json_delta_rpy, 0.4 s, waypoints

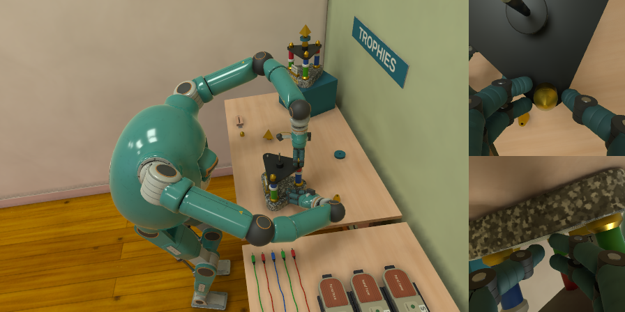R 470 -9 58, -56 72 -40, -83 -50 26, 4, tips 0 -11 146, 12 10 146, -12 10 147. L 498 58 176, 0 0 -100, 8 100 0, 28, tips 0 23 146, 12 -22 147, -12 -22 147. Base. Camera 422 -884 1056, -14 74 -66, 99 8 -11

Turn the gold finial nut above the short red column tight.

{"right": {"position": {"x": 0.1, "y": -0.1, "z": -3.7}, "rotation": {"roll": -1.1, "pitch": -0.7, "yaw": 0.1}, "grip": 0.01, "thumb": {"thumb_x": 0.0, "thumb_y": -0.1, "thumb_z": -1.0}, "index": {"index_x": 0.0, "index_y": -4.4, "index_z": -1.4}, "middle": {"middle_x": 0.0, "middle_y": 0.4, "middle_z": -0.8}}, "left": {"rotation": {"roll": 0.0, "pitch": 0.0, "yaw": -0.2}, "grip": 0.13, "thumb": {"thumb_x": 0.0, "thumb_y": -6.5, "thumb_z": 0.0}, "index": {"index_x": 0.0, "index_y": 5.0, "index_z": 0.0}, "middle": {"middle_x": 0.0, "middle_y": 6.4, "middle_z": 0.0}}, "base": {"forward": -0.7, "left": -0.4, "turn_left": 0.0}}
